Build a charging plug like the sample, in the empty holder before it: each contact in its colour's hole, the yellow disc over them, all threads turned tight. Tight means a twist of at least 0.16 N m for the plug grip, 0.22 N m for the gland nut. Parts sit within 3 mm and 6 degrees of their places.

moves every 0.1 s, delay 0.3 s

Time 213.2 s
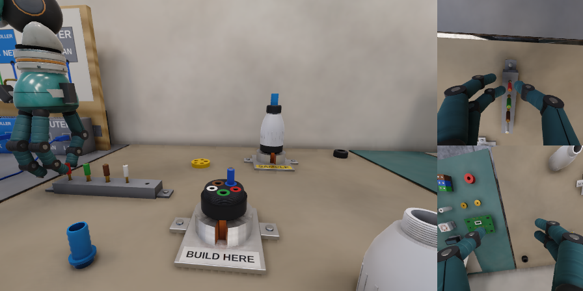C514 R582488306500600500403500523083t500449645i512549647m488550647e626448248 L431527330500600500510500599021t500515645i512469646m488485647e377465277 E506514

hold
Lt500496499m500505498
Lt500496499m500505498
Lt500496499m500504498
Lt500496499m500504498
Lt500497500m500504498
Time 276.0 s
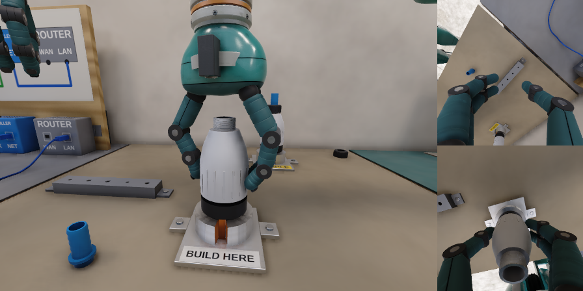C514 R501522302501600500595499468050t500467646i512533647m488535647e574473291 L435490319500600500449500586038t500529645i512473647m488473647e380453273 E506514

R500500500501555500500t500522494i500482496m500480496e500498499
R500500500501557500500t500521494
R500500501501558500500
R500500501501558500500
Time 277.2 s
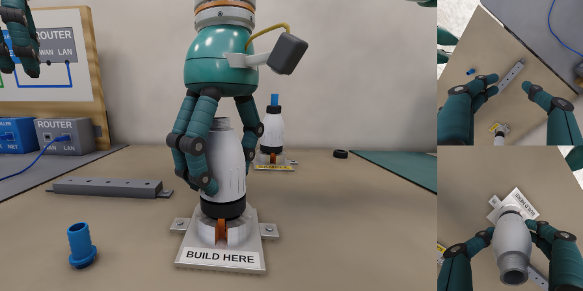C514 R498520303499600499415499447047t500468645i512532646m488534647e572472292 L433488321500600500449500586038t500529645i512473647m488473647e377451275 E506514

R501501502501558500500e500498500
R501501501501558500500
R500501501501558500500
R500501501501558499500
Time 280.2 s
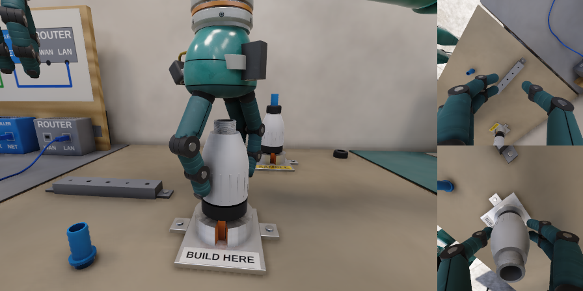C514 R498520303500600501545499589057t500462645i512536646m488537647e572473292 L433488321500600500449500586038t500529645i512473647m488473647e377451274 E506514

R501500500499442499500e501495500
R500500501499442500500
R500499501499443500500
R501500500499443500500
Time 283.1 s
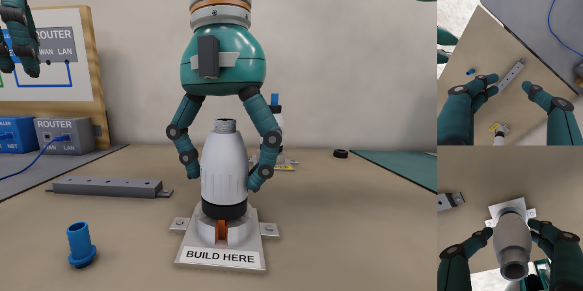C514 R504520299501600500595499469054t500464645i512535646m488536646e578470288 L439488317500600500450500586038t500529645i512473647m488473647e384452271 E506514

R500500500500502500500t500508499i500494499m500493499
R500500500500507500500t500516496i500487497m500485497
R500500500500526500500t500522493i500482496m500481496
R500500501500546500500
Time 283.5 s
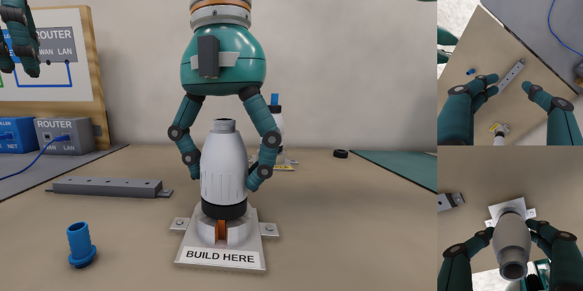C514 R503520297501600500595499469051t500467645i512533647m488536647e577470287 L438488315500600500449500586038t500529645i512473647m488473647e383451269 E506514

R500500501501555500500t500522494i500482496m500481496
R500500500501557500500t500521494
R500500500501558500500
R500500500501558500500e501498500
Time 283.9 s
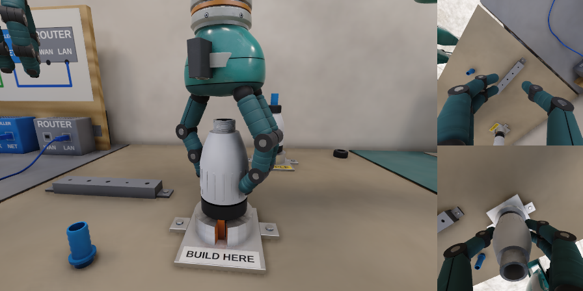C514 R504520297501600499571499430047t500469645i512532646m488534646e577471287 L438488315500600500449500586038t500529645i512473647m488473647e383451269 E506514

R500500501501558500500
R500500501501558500500
R500500501501558500500
R500500501501558500500
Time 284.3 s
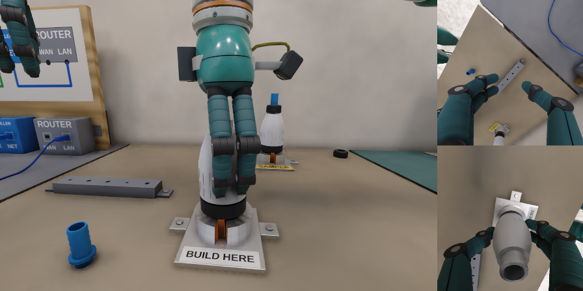C514 R501522302500600499494499400047t500469645i512532646m488534646e575473291 L435490319500600500449500586038t500529645i512473647m488473647e380453273 E506514

R500501501502558500500
R500501501502558500500
R501501501501558500500e502499499
R501501501501558500500
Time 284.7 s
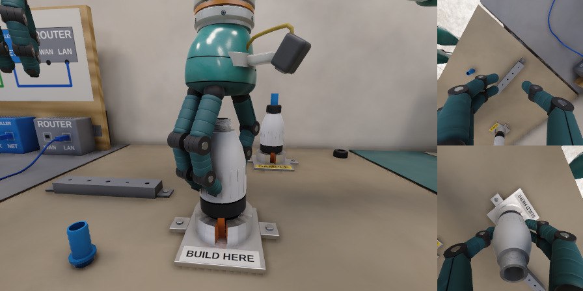C514 R501522302499600499421499439047t500469645i512532646m488534646e575474291 L435490319500600500449500586038t500529645i512473647m488473647e380453273 E506514

R500501501501558500500
R500501501501558500500
R500501501501557500500
R500501501501557500500
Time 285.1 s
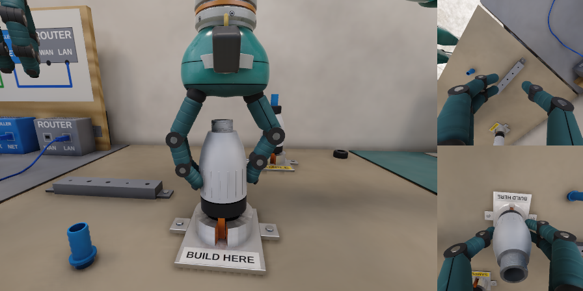C514 R498520302499600500402499519047t500469645i512532646m488534646e572472292 L433488321500600500449500586038t500529645i512473647m488473647e377451274 E506514

R500501501501558500500
R500501501502558500500e499498500
R500500502502558500500
R500500502501558500500
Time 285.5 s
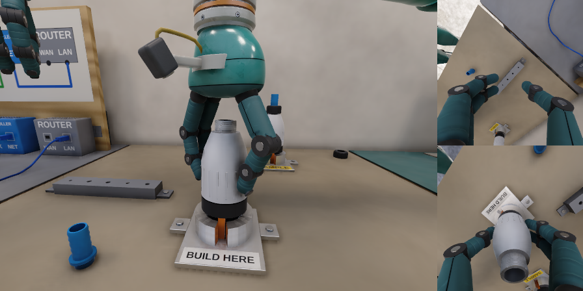C514 R498520302499600500449500586047t500469645i512532646m488534646e572473292 L433488321500600500449500586038t500529645i512473647m488473647e377451274 E506514

R500500502501558500500
R501500501501558500500
R501500501501558499500
R501500501501556499500e498499501
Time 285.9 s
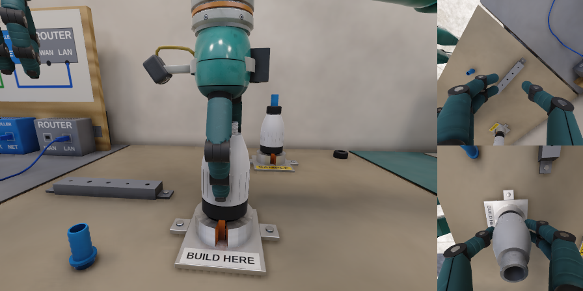C514 R498521302500600500531500595047t500468645i512531646m488533646e571474292 L433488321500600500449500586038t500529645i512473647m488473647e377451274 E506514

R500500501501545500500
R501500501501532500500
R501500500501517500500
hold
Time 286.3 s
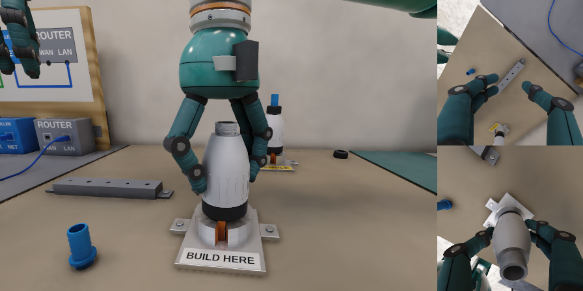C514 R500522303500600500591500542047t500468645i512531646m488533646e574475293 L435489321500600500449500586038t500529645i512473647m488473647e380452275 E506514

hold
Rt500517495i500487497m500486497
Rt500506499i500496499m500495499
R500499500500499499500t500499500i500501500m500501500
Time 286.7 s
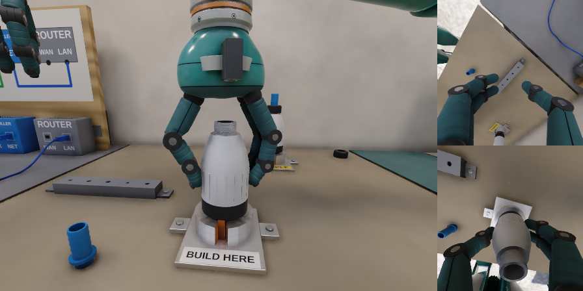C514 R501521303500600501598500522047t500468645i512531646m488533646e574475293 L435489321500600500449500586038t500529645i512473647m488473647e380452275 E506514

R500499500500494499500t500498500i500502500m500502500
R500500500499474500500t500498500i500503500m500503500
R500500499499453500500t500498500i500503500m500503500
R501500499499442500500t500498500m500502500
R501500500499440500500i500502500m500501500
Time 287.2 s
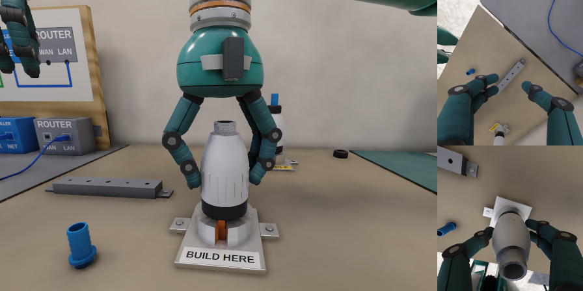C514 R501521303501600500593499538053t500465645i512533646m488536646e574475293 L435489321500600500449500586038t500529645i512473647m488473647e380452275 E506514

R501500500499440500500m500499500e502495500
R500500500499440500500
R500500500499440500500
R500500500499440500500
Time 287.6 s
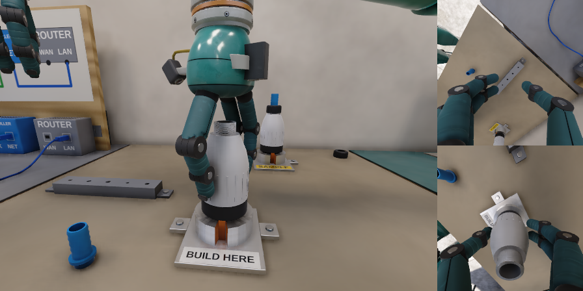C514 R498520303500600501532499595057t500462645i512536646m488537646e572473292 L433488321500600500449500586038t500529645i512473647m488473647e377451274 E506514

R501500500499440500500t500501500
R501500501499439500500
R500500501499439500500e502496500
R500500501499440500500t500499500
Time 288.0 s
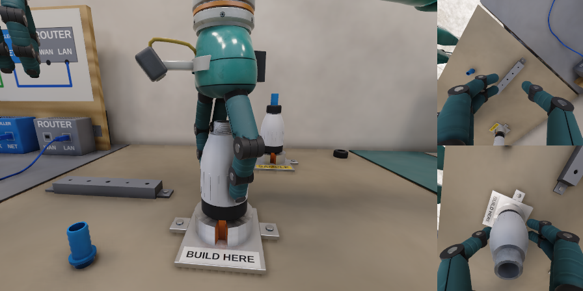C514 R498520303500600500447499585057t500462645i512536646m488537646e572473292 L433488321500600500449500586038t500529645i512473647m488473647e377451274 E506514

R500500501499440500500t500499500
R500500500499440500500i500501500
R500500500499440500500
R500500501499442500500m500501500
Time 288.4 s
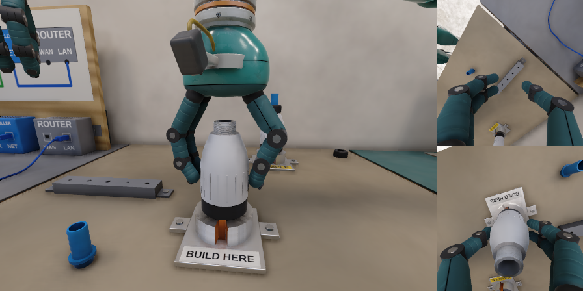C514 R504521297499600500401499511057t500462645i512536646m488537646e578472287 L438488315500600500449500586038t500529645i512473647m488473647e383451269 E506514

R500500501500453500500e500496500
R500500500500468500500
R500500500500483500500
hold
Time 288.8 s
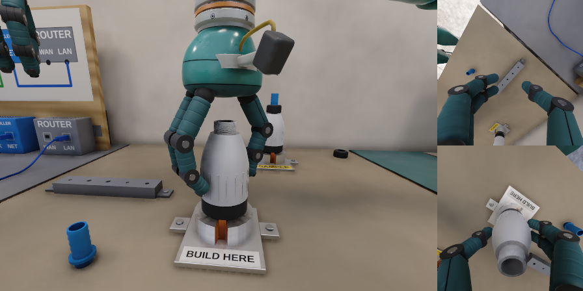C514 R504521298499600499423499436058t500462645i512537646m488537646e578472287 L438488315500600500449500586038t500529645i512473647m488473647e383451269 E506514

hold
hold
Rt500505500i500495500m500495500
hold
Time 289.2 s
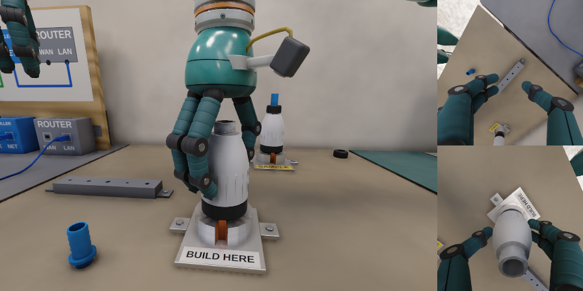C514 R498520303499600499434499425058t500462645i512537646m488537646e572471292 L433488321500600500449500586038t500529645i512473647m488473647e377451274 E506514

Rt500505500i500500501m500495500
Rt500505500i500501500m500495500
R501500500500502500500t500504499i500496499m500497499
R501500500500507500500t500512497i500488498m500490498
R500500500500525500500t500519494i500482496m500484496
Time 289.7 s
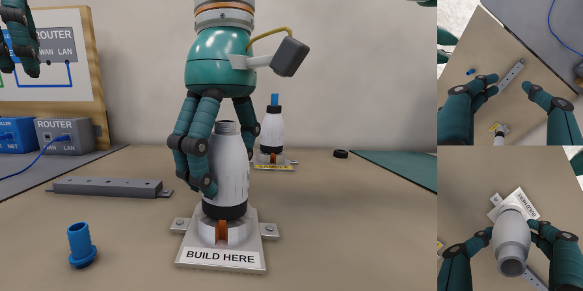C514 R498520303499600499433499425051t500467646i512536647m488534647e572471292 L433488321500600500449500586038t500529645i512473647m488473647e377451274 E506514

R500500500501543500500t500521494i500482496m500482496
R501500500501552500500t500522494i500481496m500482496
R500499499501553500500
R500499499501554500500
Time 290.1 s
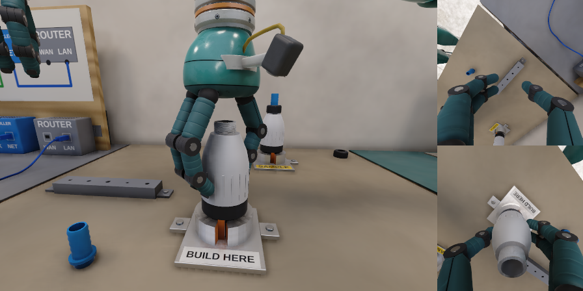C514 R501521304499600500412499453047t500468645i512534646m488532646e575472293 L435489321500600500449500586038t500529645i512473647m488473647e380452275 E506514

R499500499501553500500e500498500
R499500500500547501500
R499500500500540501500
R499500500500532500500
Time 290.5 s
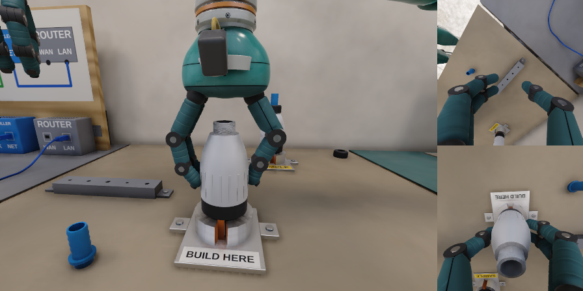C514 R501521303500600500404499529047t500468645i512533646m488531646e575473293 L435489321500600500449500586038t500529645i512473647m488473647e380452275 E506514

R499500500501526500500
R499500500501523500500
R499500500501522501500
R498500500501517501500
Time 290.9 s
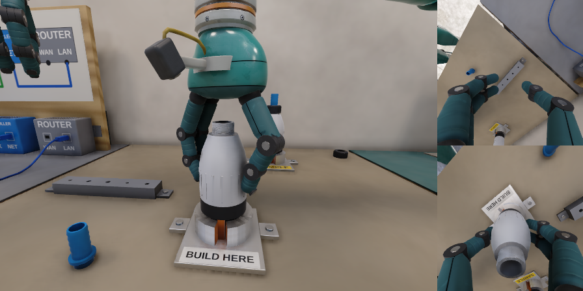C515 R501523304500600500430500571047t500468645i512533646m488531646e575474293 L435490322500600500449500586038t500529645i512473647m488473647e380453276 E506514

R498500501500511500500
R500500500500496500500
hold
hold
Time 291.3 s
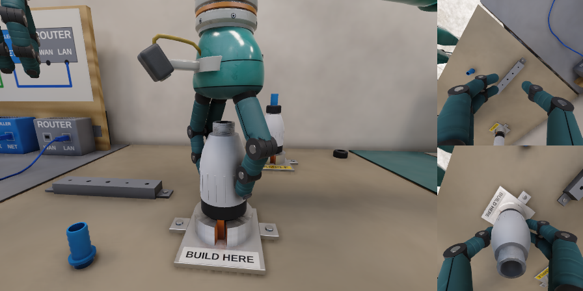C515 R501523303500600500449500586047t500468645i512533646m488531646e575475293 L435490322500600500449500586038t500529645i512473647m488473647e380453276 E506514

hold
hold
R500500500500505500500
R500500500500509500500
R499500500500509500500
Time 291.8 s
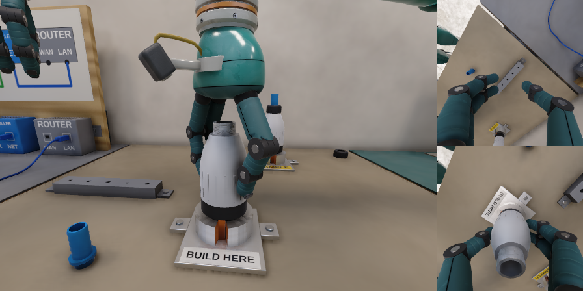C514 R502521303500600500443499582047t500468645i512533646m488531646e575474293 L435489321500600500449500586038t500529645i512473647m488473647e380452275 E506514

R499500501500507500500
hold
hold
Rt500517496i500487498m500488498
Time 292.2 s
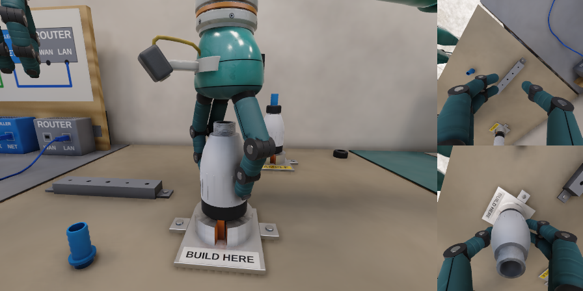C515 R501523303500600500453500588047t500468645i512533646m488531646e575475293 L435490322500600500449500586038t500529645i512473647m488473647e380453276 E506514

Rt500506499i500496500m500496500
Rt500499500i500501500m500501500
Rt500498500i500502500m500502500
R499500500501500500500t500498500i500503500m500503500
Rt500497500i500504500m500504500
Rt500491500i500508500m500509500
Rt500491500
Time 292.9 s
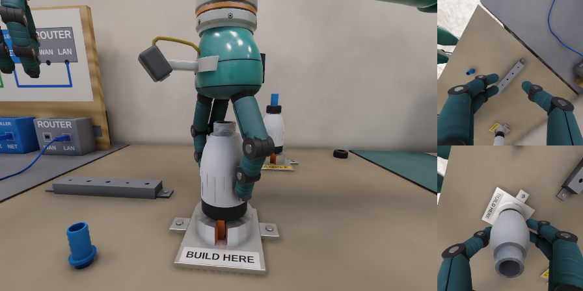C514 R502525304500600500453500589053t500464646i512535646m488533646e575477293 L435492321500600500449500586038t500529645i512473647m488473647e380456275 E506514

Rt500495500m500506500
R500499500t500505500i500496500m500497500
R500491500m500495500
R500481500t500502500i500497500m500497500e501481500 L501501499
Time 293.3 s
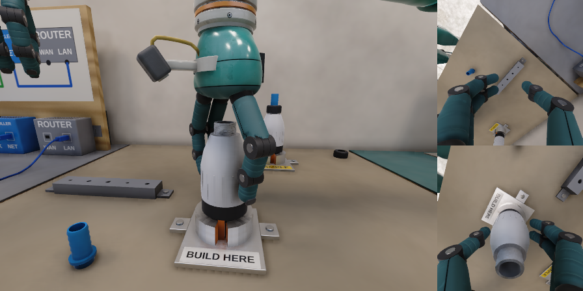C514 R501521303500600501454499589069t500456646i512542647m488541647e575474293 L435489321500600500449500586038t500529645i512473647m488473647e380452275 E506514

R500474500t500504500i500497500m500497500e501471500 L506505494500503500500
R501470500t500512498i500491499m500491499e501473499 L512510488500507500500
R501469500t500504500i500497500m500497500e500480499 L520518480500513500500
R504468500500499500500t500498500i500501500m500501500e503474497 L526523474500519500500
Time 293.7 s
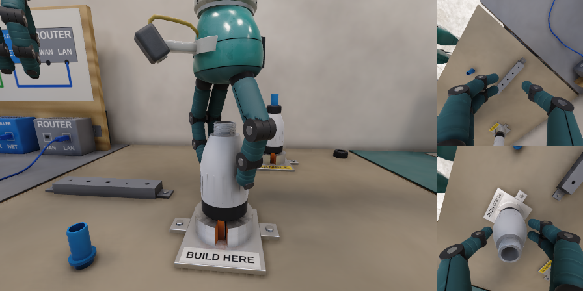C514 R501514303500600501454499589060t500461646i512538647m488538647e575467293 L436490320500600500450500587038t500529645i512473647m488473647e380452275 E506514

R517470500499497500500e516471493 L529528471500524500500
R532470501499495500500e530475488 L530529470500526500500
R543473502499493500500e538476483 L531530470499528500500
R548477502500492500500t500499500e542481479 L530531471499528500500
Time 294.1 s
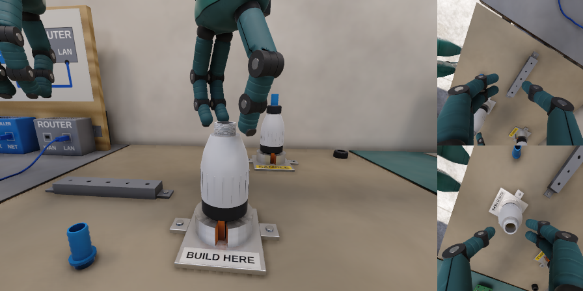C514 R505501303500600501452499588054t500464645i512535646m488535646e578456291 L446499310500600501475499597038t500529645i512473647m488473647e381455277 E506514

R551481502500491500500e543492478 L528533472499526500500
R552483501499491500500e541494476 L525533475500523500500
R553487501499491500500e541491471 L519530481500518500500
R553486502500490500500e538489468 L513523488500512499500
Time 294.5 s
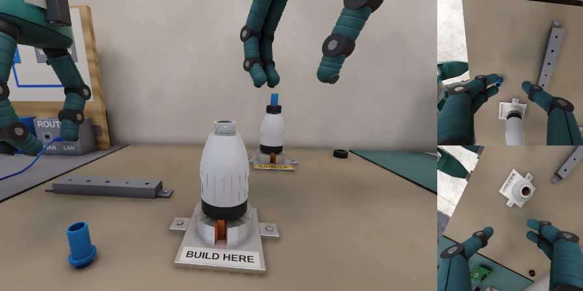C515 R524492305499600501442499582056t500463645i512536646m488536646e595449283 L459513298499600500515500599038t500529645i512473647m488473647e386463284 E506514

R553489502500490500500e534495469 L507517493500507499500
R553493502499490499500 L502512496500504500500
R554494502499490499500
R554495502500490500500 L500501500
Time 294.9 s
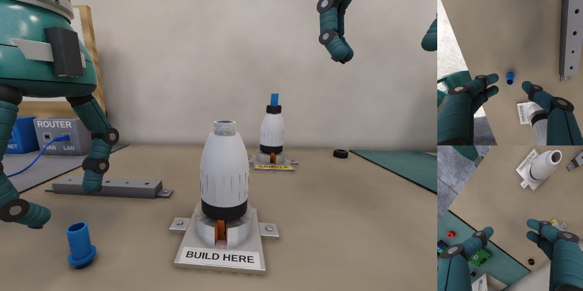C514 R547489306499600501431499572056t500463645i512536646m488536646e612449271 L466526291500600500534500594038t500529645i512473647m488473647e390472288 E506514

R553498502500491500500
R550502502500493499500
R541508501500495499500
R529511501500496500500
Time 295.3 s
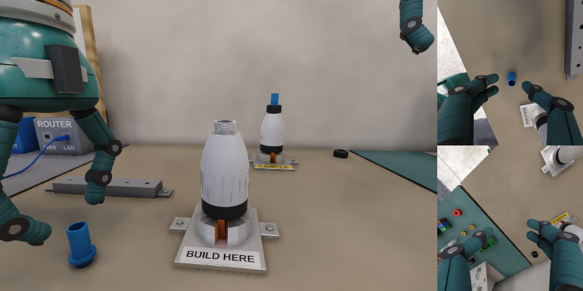C514 R574483301499600500422499562056t500463645i512536646m488536646e627447251 L469524286500600501537500593038t500529645i512473647m488473647e394469284 E506514

R516511501500497500500
R507509501
R502506500
hold
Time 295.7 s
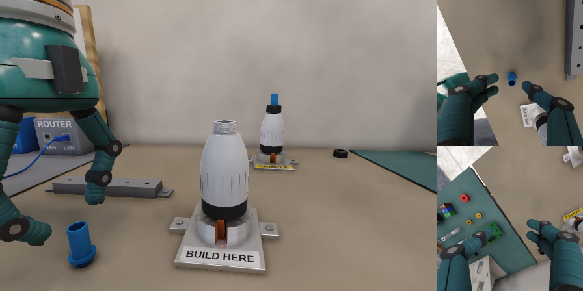C514 R584489305499600500418499557056t500463645i512536646m488536646e628450248 L466526289500600500536500593038t500529645i512473647m488473647e390471286 E506514

hold
hold
L503506502t500495500i500505500m500506500
L505512503
L505516502t500495500i500505500m500506500
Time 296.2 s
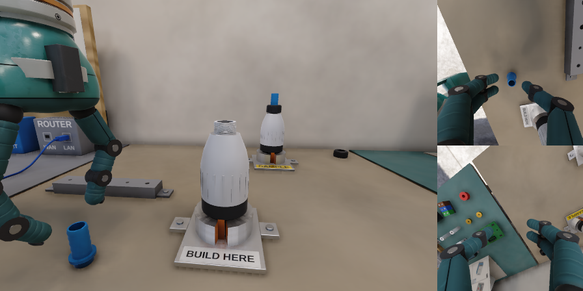C514 R587488301499600500417499556056t500463645i512536646m488536646e631449243 L468524284500600501536500593038t500529645i512473647m488473647e393469282 E506514

L503516501t500495500i500505500m500506500
L501513500t500495500i500505500m500506500
L500510500t500495500i500505500m500506500
Lt500495500i500505500m500506500
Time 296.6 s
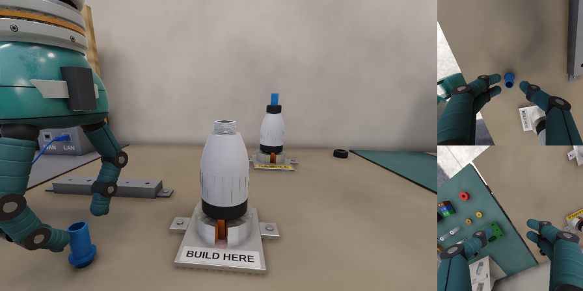C514 R587488301500600500417500556056t500463645i512536646m488536646e631449243 L470529285500600500536500593028t500523645i512478647m488479647e395473283 E506514

Lt500495500i500505500m500506500
L500500500t500495500i500505500m500506500
Lt500495500i500505500m500506500
Lt500499500i500505500m500503500
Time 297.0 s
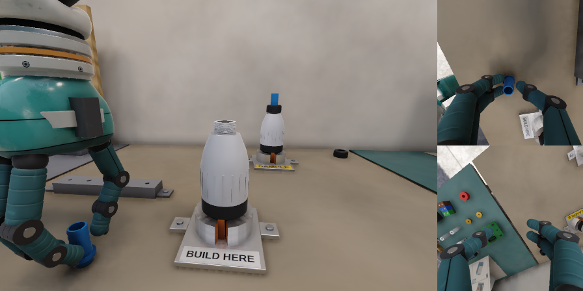C514 R587488301500600500417500556056t500463645i512536646m488536646e631449243 L470532285500600500536500593015t500517645i512484647m488486647e395474283 E506514

Lt500499500i500501500m500502499
Lt500495498i500503499m500505498
Lt500490496i500505497m500507497
Lt500487494i500508496m500509496
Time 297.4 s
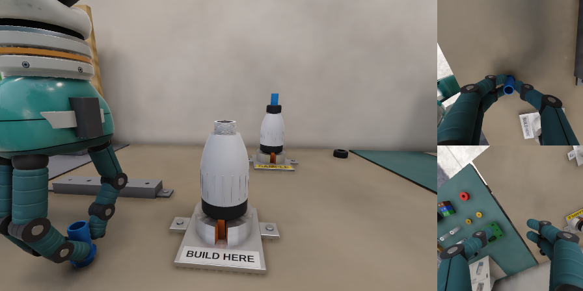C514 R587488301500600500417500556056t500463645i512536646m488536646e631449243 L470532285500600500536500593009t500515646i512488647m488489648e395474283 E506514

Lt500489495
Li500508497
Li500509497m500509497
L500498500
